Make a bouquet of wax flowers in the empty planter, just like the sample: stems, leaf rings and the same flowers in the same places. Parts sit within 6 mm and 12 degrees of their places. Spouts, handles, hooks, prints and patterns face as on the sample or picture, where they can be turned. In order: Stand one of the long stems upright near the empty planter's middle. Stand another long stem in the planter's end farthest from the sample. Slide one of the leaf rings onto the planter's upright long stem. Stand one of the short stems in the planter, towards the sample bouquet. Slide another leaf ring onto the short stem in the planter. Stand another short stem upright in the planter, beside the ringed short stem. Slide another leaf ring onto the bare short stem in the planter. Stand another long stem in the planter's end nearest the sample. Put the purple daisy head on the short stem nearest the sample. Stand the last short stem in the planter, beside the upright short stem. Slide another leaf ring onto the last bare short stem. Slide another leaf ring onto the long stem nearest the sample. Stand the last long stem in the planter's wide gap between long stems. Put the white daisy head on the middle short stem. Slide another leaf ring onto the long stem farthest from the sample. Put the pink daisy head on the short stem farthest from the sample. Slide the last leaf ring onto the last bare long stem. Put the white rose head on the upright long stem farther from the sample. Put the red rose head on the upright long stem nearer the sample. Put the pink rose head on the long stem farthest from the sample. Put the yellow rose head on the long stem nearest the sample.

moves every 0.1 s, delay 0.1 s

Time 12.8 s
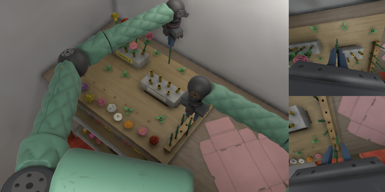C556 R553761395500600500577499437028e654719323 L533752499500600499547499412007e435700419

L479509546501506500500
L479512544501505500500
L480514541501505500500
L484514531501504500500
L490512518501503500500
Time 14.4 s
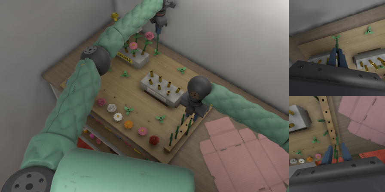C556 R553761395500600500578500437028e654719323 L521762527500600500536500407007e455697418

hold
R498497498
R498497498
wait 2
L497502497
L496505498501500499500
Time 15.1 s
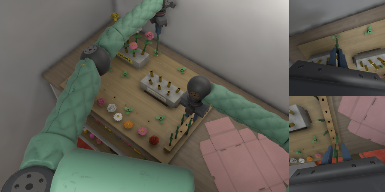C556 R552760395500600500578500437028e654718323 L521762527500600500536500407007e455697418

L497508497
L497507497
L498506497
L499505496
L503502493
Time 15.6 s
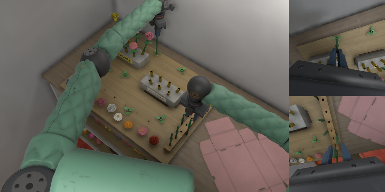C556 R552760395500600500578500437028e654718323 L520766528501600500536500407007e455699417

L506499489
L512498484
L518498479
L522498477
L522498477
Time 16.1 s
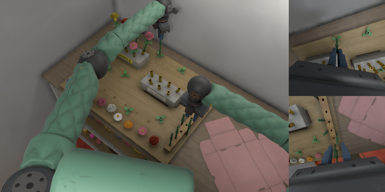C556 R552760395500600500578500437028e654718323 L527767521500600501536500407007e451703417

L520498478
L517498481
L512499486e520499498
L507498491
L502497496
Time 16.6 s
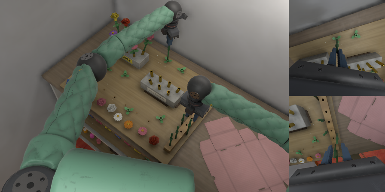C556 R552760395500600500578500437028e654718323 L537768512500600500536500407007e450704417

hold
hold
hold
L498491498
L498483496
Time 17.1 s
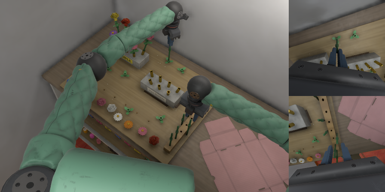C556 R552760395500600500578500437028e654718323 L537767512501600500536500407007e450704417

L494476487500496500500
L489473475498492500500
L485472464497488500500
L483472456496484500500
L482474453495481499500e467505498
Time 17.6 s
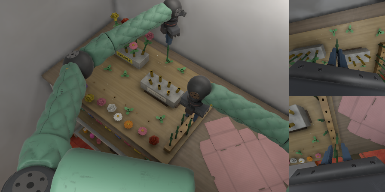C556 R552760395500600500578500437028e654718323 L532753497500600498551498414007e432704418

L483476454495482499500e470504497
L482478452495482500500e471506496
L483481453496483500500
L486486459497487500500
L490492470497492500500
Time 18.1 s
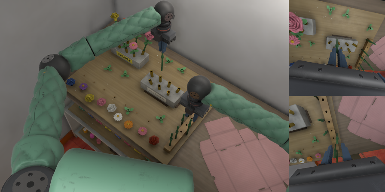C556 R552760395500600500578500437028e654718323 L523743474503600493575493434007e412707415

L494496483
L498499494
L500499498500499500500
hold
hold
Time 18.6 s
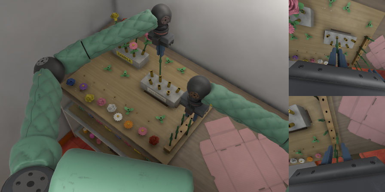C556 R552760395500600500578500437028e654718323 L521743470503600491577492437007e410708414

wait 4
L500499499
hold
L501499498
hold
hold
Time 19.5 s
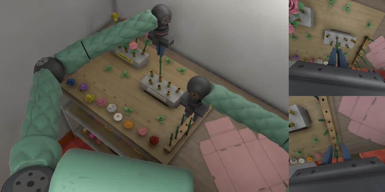C556 R552760395500600500578500437028e654718323 L522743470503600491577492437007e410708414

hold
R501502499 L499503499
R502507499 L500508499500500499500
R502514499501500500500 L500510498
R501520499 L500510498
R501520499 L500514497
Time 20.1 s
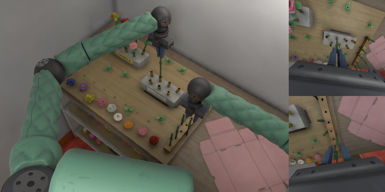C556 R553765395500600500578500437028e654721321 L522747470504600491577491437007e409710413

R500517499 L501517497
R500512499 L500515497
R500507499 L500510498
R500502499
hold
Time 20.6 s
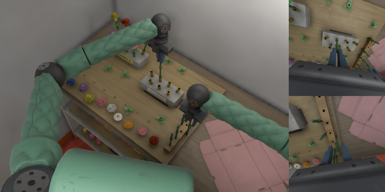C556 R553773395500600500578500437028e654723320 L522754469504600491577491437007e409714412

R500499499500500500473 L500500498500500500520
hold
hold
hold
hold
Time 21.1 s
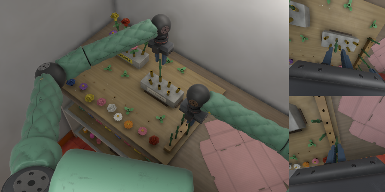C556 R553773395500600500578500437007e654723320 L522755469504600491577491437027e409714412

hold
L499498499
hold
R499499499 L499497499
L499497499
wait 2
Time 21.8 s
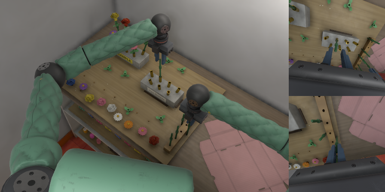C556 R553773395500600500578500437007e654723320 L522754469504600491577491437027e409714412

R500492499 L499492500e507495503
R500483499 L499485501
R499469499 L500476502500500500500
R499458500500500501500 L503475503
R499450507501500502500 L511486509
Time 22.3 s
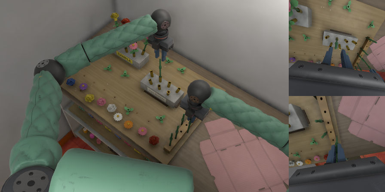C556 R553761395500600501578501437007e655718322 L522746470504600491577491437027e410709414

R500451514502500504500 L519502516501501501500
R500456526503500505500 L524517525
R501466536503500506500 L523525532502501501500
R500475545503500506500 L521531534
R500484549503501506500 L518533534503501500500e546502502
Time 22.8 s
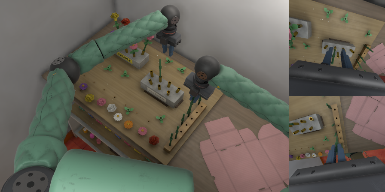C556 R554741411490599505577511437007e653710329 L534756485502600492576493436027e428710416

R500493550504501506500 L514535533504501501500
R499500551504500506500 L510536533504501501500
R499509550504500505500 L508539531503501501500
R499516544503500504500 L504540529503501500500
R498519532503500503500 L499541526503501500500
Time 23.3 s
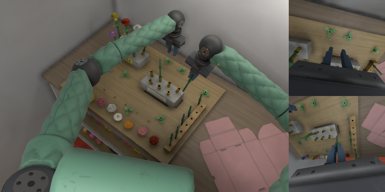C556 R554743438480598510575521438007e645712338 L540776502501600496575497434027e448712415

R498518520502500502500 L494541523503501501500
R498511508 L491533515
L490522508502500500500
R499499499 L491511503
L496503499
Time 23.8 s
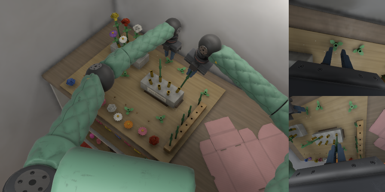C556 R554748444478597511575524438007e642714339 L537792510500600499575499433027e457716412

L498500499
R499500499
hold
hold
hold
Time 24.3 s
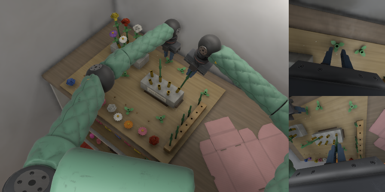C556 R554748444478597511575524438007e642715339 L537793511500600499575500433027e457717412

hold
R497502500501500500500 L498500498
R496506500 L499503498
R495509500 L499507498501501500500
R496510501 L499510498
R495514501 L499511498
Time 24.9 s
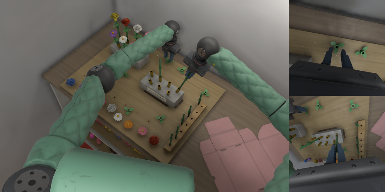C556 R552752445478597512575524438007e641717339 L537797511500600500574500433027e458718412

R495516501 L499509497
R495514501 L499505497
R496509500 L498502498
R497504499
R499500499
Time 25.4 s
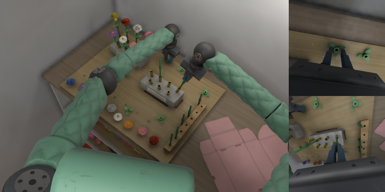C556 R551759445478597512575524438007e640719339 L537800511500600500574500433027e460719411

R499499499500500501520 L498497498500500500489
hold
L499498498
hold
hold
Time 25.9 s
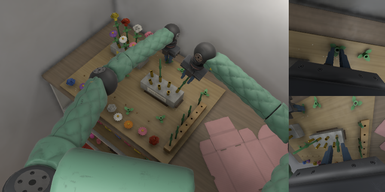C556 R551759445477597512575525438027e640720339 L537800511500600500574500433017e460719411

hold
R501492499 L499492497
R503486498 L500484496e515489499
R504478496 L504474491500499499500
R504475493500500499500 L507464484499499499500
R502483485500500498500 L505458476498499499500
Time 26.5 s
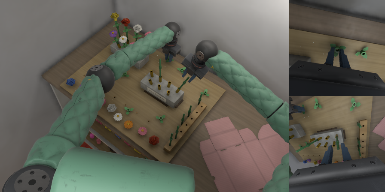C556 R552753444478597512575525438027e642716338 L538793508500600500575500433017e453716413

R499497475499500497500 L500455472497499499500
R495509464497500495500 L496453470496499498500
R493515457496500493500 L493453470495499498500e482491504
R493520455495500491500 L489455471495499499500e482490503
R493523457495500491500 L487455471496499499500e482491503
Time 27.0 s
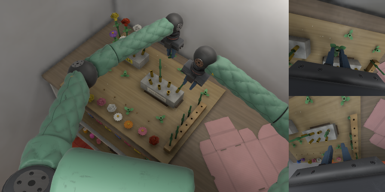C556 R551756428486599508576516437027e646717333 L537770494502600495576495435017e435712416

R492527458495500492500 L485455470496499499500e480492502
R493528462496500493500 L483456470496498499500e480493501
R495525474497500494500 L479460472496498499500e479494500
R498520485498500496500 L476466474496499499500
R499512493 L476479482
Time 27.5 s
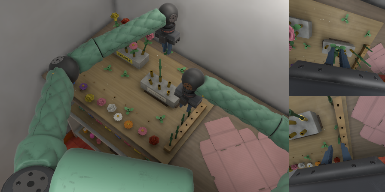C556 R548770410500600501577501437027e647722331 L527748479504599489577490437017e418708416

L480493491498500499500
R500500499 L488500496
L495500498499500500500
hold
hold
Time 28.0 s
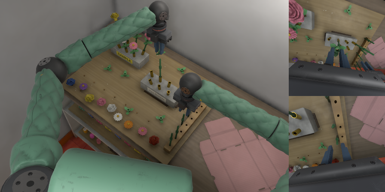C556 R548772409500600500577500437027e646722330 L520745476505599487577487438017e412709414

hold
hold
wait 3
R501499499 L501498499
hold
hold
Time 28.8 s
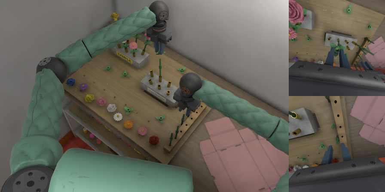C556 R548772409500600501577500437027e647722330 L521745476505599486577487438017e412708415

L500499498
hold
L500499498
R500500499 L500499494
R500502499499500500500 L500500489
R500506499 L500503486500500501500
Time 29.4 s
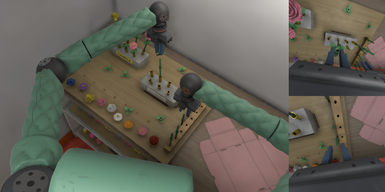C556 R548773409500600500577500437027e646723330 L521745474505599487577488438017e411709414

R501509499 L501506486
R501512499 L501508490
R500513499 L500510495
R500513499 L500513497
R500511499 L501516497
